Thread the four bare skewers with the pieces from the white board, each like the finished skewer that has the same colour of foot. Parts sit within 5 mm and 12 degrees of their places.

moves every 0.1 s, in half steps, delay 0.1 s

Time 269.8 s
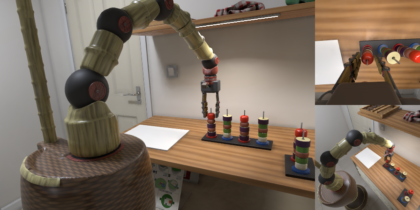C513 R565581540500600500587500450048e505453476

R492416488
R473426469
R451452447500500500540
R436478430500500500540
R432490426500500500540
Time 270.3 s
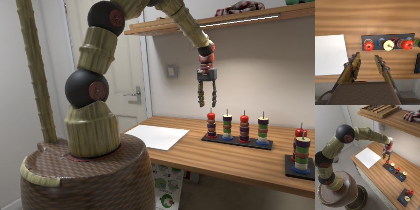C513 R558566532500600501587500450048e497441468

R436498428498500502540
R446498439498500502539
R461498455
R473500469
R486498482
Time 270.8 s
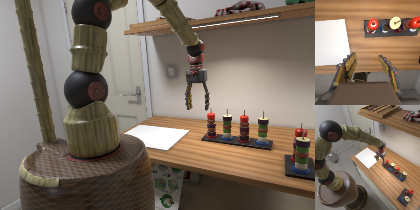C513 R544565517500600500587500450079e487431457

hold
hold
hold
R500496498
hold
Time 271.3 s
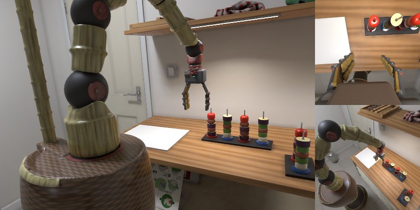C513 R543565516500600500587500450090e486430456

hold
hold
hold
hold
hold
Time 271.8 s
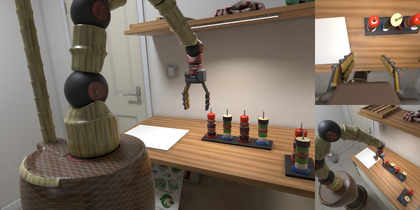C513 R543565516500600500587500450090e486430456

hold
hold
hold
hold
hold
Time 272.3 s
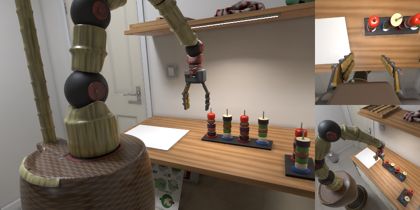C513 R543565516500600500587500450090e486430456

done
